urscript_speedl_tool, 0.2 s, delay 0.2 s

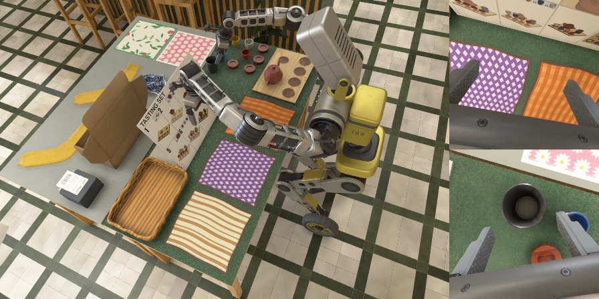R -143 1085 1216, -37 93 -3, -8 0 100, 80. L -187 966 774, 0 100 0, 41 0 91, 110. Base. Camera 1186, -8 85 52, 100 10 0

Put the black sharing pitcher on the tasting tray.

speedl(in_tool([0.000, 0.000, 0.000, 0.00, 0.00, 0.00]), a=5) # right
rq_move(69) # right
speedl(in_tool([0.000, 0.000, 0.000, 0.00, 0.00, 0.00]), a=5) # left
rq_move(0) # left
set_base([0.000, 0.000, 0.00])
